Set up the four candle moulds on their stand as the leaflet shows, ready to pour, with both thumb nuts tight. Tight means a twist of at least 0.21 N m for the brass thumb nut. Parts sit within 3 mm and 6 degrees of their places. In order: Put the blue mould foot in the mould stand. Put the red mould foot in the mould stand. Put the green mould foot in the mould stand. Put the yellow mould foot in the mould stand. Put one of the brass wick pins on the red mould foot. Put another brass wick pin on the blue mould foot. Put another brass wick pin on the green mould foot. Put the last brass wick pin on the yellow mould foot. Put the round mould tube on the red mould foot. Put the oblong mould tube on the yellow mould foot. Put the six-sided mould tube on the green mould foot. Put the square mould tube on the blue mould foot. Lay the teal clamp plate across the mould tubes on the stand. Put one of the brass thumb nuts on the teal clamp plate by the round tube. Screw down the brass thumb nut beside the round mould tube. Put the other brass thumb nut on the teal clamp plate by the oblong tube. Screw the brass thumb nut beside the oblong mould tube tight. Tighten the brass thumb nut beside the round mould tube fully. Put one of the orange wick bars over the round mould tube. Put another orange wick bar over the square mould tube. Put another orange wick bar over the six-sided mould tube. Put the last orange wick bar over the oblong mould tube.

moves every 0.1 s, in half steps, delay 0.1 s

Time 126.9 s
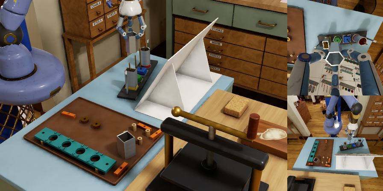C533 R487660592498600500581501558038t500473646i523513645m476514646e409579602

R507606507
R498598498i484490493m518490492
R496582496
R498558498
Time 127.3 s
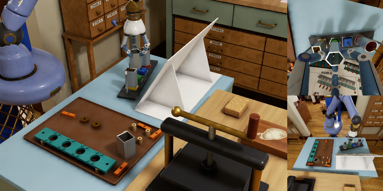C533 R489680593499600501581500558038t500473646i523513645m476514646e416584604

R498536498
R498518498
hold
hold
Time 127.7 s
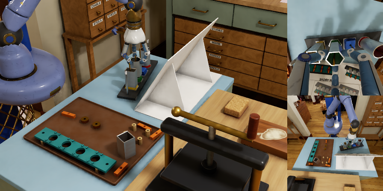C533 R488685593499600501581500558038t500473646i523513645m476514646e417585604

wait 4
R500500500500498500500
R502504500
R502508500502498502500
R500510500502498502500
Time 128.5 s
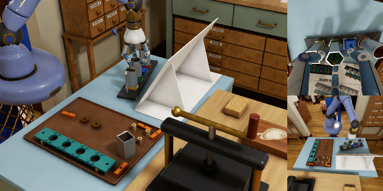C533 R489686593499600501581500559038t500473646i523513645m476514646e418585604

R500510498e507508507
R500510498
R500510500
R498508500
